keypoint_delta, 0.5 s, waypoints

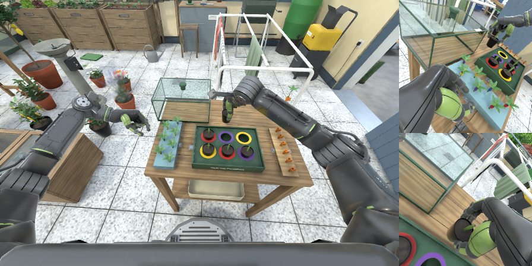R 125 447 466, 0 100 1, -2 -1 100, 42, tips 15 17 124, 24 74 125, 6 74 125, -10 41 57, -22 41 52. L -227 460 375, 65 53 -54, -57 -14 -81, 10, tips 15 -29 124, 16 -64 125, 6 -43 75, -10 -40 66, -21 -39 60. Base. Head 0 52. Camera 549, 0 78 62, 100 0 0

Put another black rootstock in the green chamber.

R495504422499499509499502480t501511499i499494499m500494498r499502498l500501498 L499500499499500498504501506t500499500i500500500m500500500r500500501l500500501 B500499500 E503495
